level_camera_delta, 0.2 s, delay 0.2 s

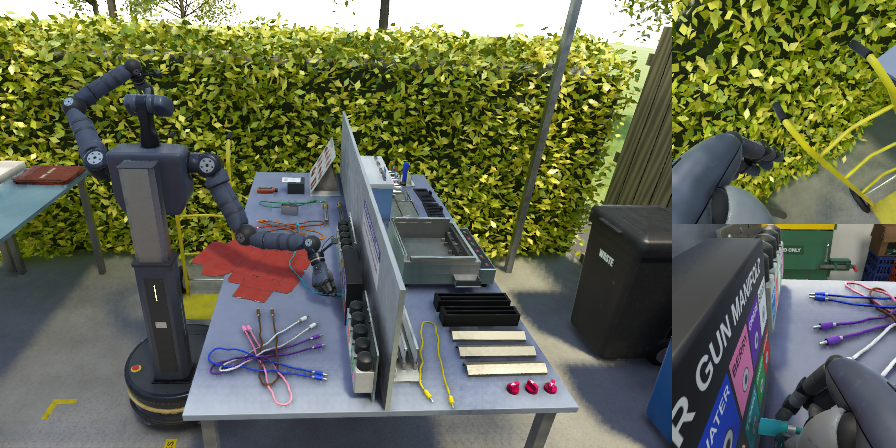R 41 1024 1423, 57 81 -11, -19 0 -98, 0, tips 9 41 122, 15 62 125, 6 45 63, -10 43 56, -22 42 51. L -907 491 2211, 0 100 0, 6 0 -100, 96, tips 15 12 123, 21 -106 124, 4 -106 125, -13 -107 122, -28 -104 102. Base. Camera 1081, 2 45 89, 100 -4 0

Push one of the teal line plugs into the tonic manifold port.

R514499504500498499500t510528486i506468485m500500500r500500500l501500500 L499501499 B500500500
